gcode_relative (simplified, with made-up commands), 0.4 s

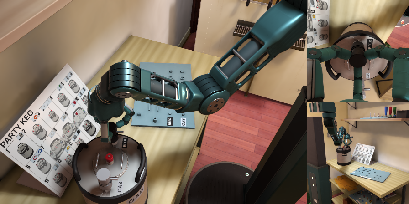R 531 237 1088, 0 0 -100, -93 38 0, 29, tips 0 -23 135, 20 12 136, -20 12 136. Base. Camera 321 665 1705, 14 -67 -73, -98 -20 0

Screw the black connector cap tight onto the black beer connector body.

G91 G1 X-0.3 Y0.2 Z-0.2 A0.1 B0.1 C-10.6 S14.7
